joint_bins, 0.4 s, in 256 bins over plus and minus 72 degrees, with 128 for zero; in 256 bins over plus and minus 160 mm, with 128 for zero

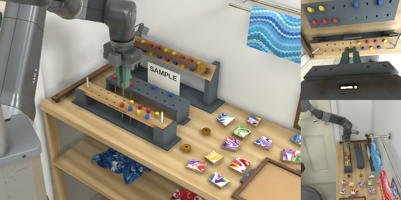R joints 45 46 72 0 62 19, 415 -453 131, 0 0 -100, -90 -43 0, 11. Torso joints 394. Camera -747 37 944, 73 -37 -57, -44 -90 1

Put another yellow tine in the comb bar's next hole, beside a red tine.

128 134 131 128 119 128 0 128
